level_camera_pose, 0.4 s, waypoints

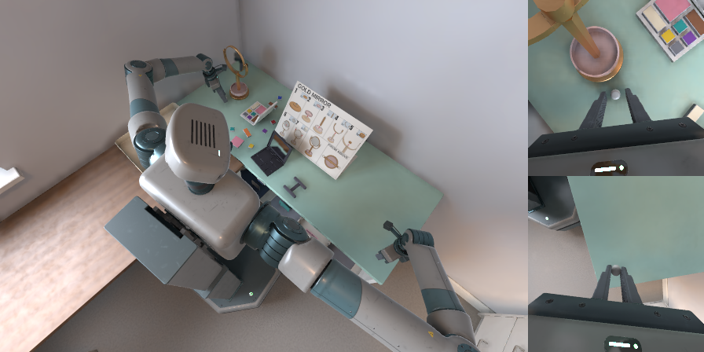R 479 1038 164, 0 100 0, 90 0 45, 21. L -233 1088 1066, 25 97 7, 29 0 -96, 44. Base. Camera 1110, 0 89 45, 100 0 0
R620760291500600500590500545021 L442772517525597507529500404044 B500500500

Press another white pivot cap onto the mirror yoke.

R620760291500600500590500545009 L442772517525597507529500404006
